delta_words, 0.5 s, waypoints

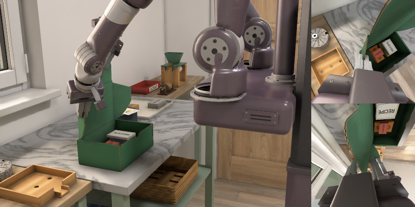R -207 209 1223, -43 86 -26, 86 32 -39, 42. L -229 313 1086, -25 80 54, 91 0 42, 6. Base. Camera 503, -1 26 97, 100 2 0

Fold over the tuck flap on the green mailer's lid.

R left 11 up 4 near 34 tipnear 1 tipright 1 L down 1 tipaway 0 close 2 B500500500
